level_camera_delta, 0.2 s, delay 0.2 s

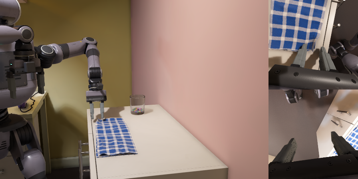R -390 203 974, 0 100 0, 70 0 72, 94. L -180 380 1253, 7 94 -34, -98 0 -18, 35. Camera 1207, 0 20 98, 100 1 0

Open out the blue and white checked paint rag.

R500500500 L504499501500500499465
